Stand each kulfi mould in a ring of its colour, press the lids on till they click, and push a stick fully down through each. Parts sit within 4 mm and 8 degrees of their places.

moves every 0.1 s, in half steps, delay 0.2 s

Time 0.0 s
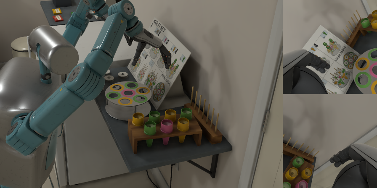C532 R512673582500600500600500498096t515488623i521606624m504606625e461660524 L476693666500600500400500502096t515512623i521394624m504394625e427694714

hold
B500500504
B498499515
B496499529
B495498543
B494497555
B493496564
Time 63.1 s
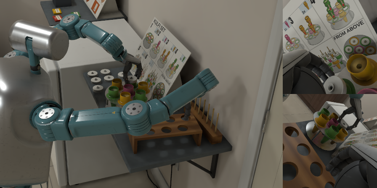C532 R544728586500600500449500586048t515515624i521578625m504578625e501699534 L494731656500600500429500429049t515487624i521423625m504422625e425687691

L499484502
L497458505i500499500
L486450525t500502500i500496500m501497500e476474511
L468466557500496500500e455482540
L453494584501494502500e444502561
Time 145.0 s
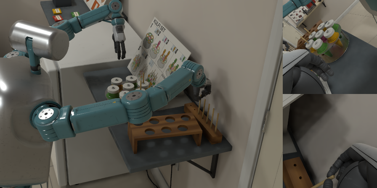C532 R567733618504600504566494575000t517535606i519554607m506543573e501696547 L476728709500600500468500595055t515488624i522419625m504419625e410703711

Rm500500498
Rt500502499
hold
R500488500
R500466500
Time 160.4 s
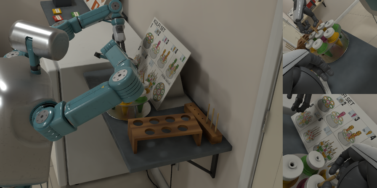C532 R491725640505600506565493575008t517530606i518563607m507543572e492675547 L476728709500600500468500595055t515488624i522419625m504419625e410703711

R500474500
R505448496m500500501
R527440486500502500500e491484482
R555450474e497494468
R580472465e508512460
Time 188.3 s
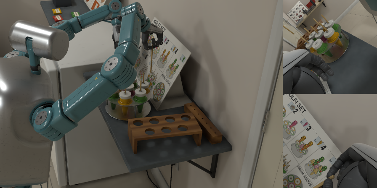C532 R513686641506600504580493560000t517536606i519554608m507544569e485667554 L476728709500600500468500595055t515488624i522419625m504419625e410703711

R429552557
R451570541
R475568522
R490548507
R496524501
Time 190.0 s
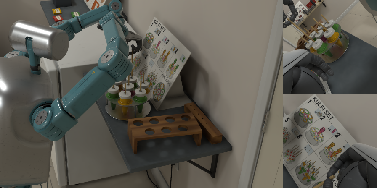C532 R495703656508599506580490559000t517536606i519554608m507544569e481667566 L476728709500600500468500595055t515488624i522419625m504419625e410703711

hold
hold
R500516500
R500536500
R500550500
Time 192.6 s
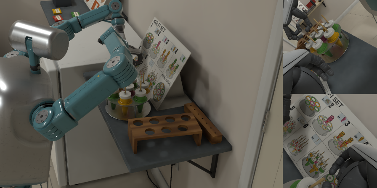C532 R496717654508599506580490559008t518530607i518563608m507543574e486671563 L476728709500600500468500595055t515488624i522419625m504419625e410702711

R534440428t498490501
R536442428
R536444428
R534448430t500499499
R527458442
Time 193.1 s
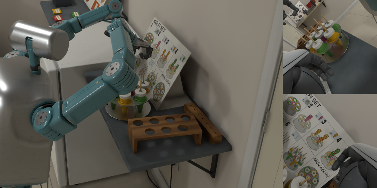C532 R504700636508599507580490560027t516517607i516577608m507543574e487668546 L476728709500600500468500595055t515488624i522419625m504419625e410703711

R520470459
R511484478
R504496493
hold
hold
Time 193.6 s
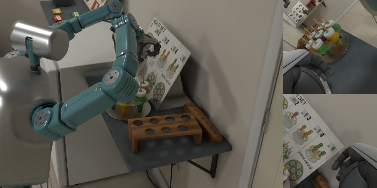C532 R511690623508599506580490559028t516517607i516577608m507543574e487669535 L476728708500600500468500595055t515488624i522419625m504419625e410703711

hold
hold
hold
hold
hold
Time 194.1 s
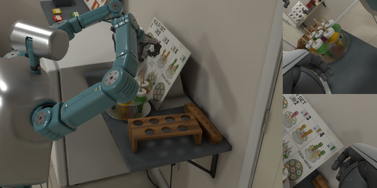C532 R511691622508600506580490559028t516517607i516577608m507543574e487669535 L476728709500600500468500595055t515488624i522419625m504419625e410703711

hold
hold
hold
hold
hold
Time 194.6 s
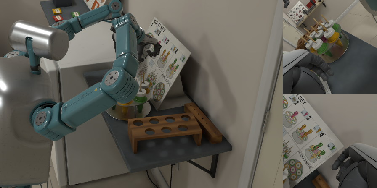C532 R511691622508600506580490559028t516517607i516577608m507543574e487669535 L476728709500600500468500595055t515488624i522419625m504419625e410703711

done
